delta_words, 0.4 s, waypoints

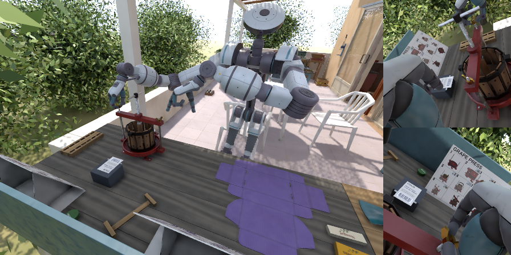R -448 456 1025, -3 100 -5, -39 -6 -92, 3, tips 24 41 133, 27 73 135, 9 56 79. L -45 388 883, -8 100 -1, 98 8 16, 85, tips 22 14 152, 21 -129 153, 9 -55 93. Base. Camera 743, 2 49 87, 100 -4 0

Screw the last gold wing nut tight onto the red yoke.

R right 0 close 3t502506499i501493497m500500500 L right 0 open 1t500499500i500500500m500500500 B500500500
